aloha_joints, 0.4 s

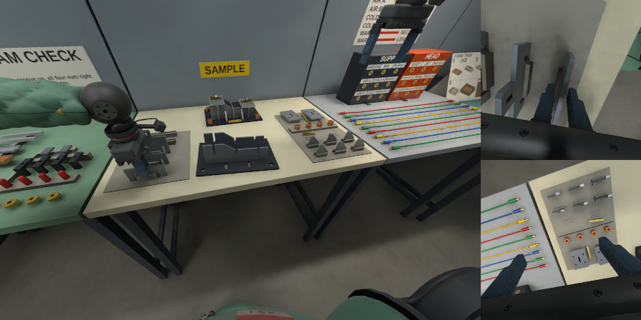R joints 153 68 -131 102 -66 104 -151, 643 -535 290, 0 0 -100, 0 100 0, 110. L joints 121 58 -115 136 -77 81 -12, 527 221 37, 0 1 -100, -100 -7 0, 20. Torso joints 476. Camera 142 -15 388, 73 -12 -67, -16 -99 0
[2.120, 1.015, -1.999, 2.381, -1.347, 1.408, -0.216, 0.18, 2.664, 1.187, -2.282, 1.774, -1.158, 1.819, -2.641, 1.00, 0.476]

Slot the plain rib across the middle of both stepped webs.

[2.131, 1.012, -2.014, 2.381, -1.346, 1.401, -0.217, 0.00, 2.663, 1.187, -2.282, 1.775, -1.158, 1.818, -2.641, 1.00, 0.477]
